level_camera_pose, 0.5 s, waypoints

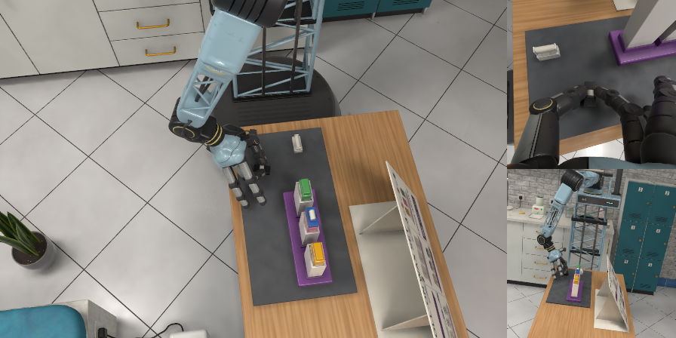R 8 1184 602, 64 77 -10, -14 0 -99, 10, tips 0 -20 175, 30 112 167, 0 14 177, -30 112 167. Camera 1229, -1 89 45, 100 1 0
R502796400564577490486500401010t500500500i500500500m500500500r500500500

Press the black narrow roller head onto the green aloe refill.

R508775395558577473459499409000t500503499i500494503m500497499r500494503
